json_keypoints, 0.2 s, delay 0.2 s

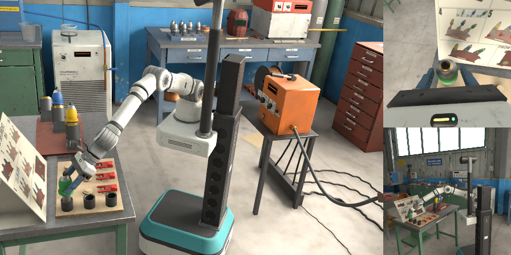R 242 825 121, 45 53 -72, 77 -64 1, 66. Base. Camera -521 1813 999, 26 -85 -45, -94 -33 8
{"arm": {"points": [188.8, 761.4, 207.8, 209.2, 852.6, 121.2, 275.5, 797.6, 121.7]}, "base": [0.0, 0.0, 0.000]}

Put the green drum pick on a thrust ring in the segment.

{"arm": {"points": [190.2, 763.1, 204.9, 223.4, 844.0, 118.6, 264.3, 810.1, 118.9]}, "base": [0.2, 0.0, 0.000]}
